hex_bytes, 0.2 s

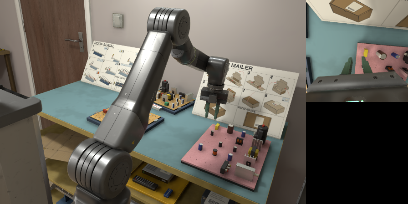R 275 489 974, 0 100 0, 93 0 -38, 28. Base. Camera 568, 1 41 91, 100 -3 0

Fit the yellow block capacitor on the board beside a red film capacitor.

8389298467EA7FC97FBF1800800800
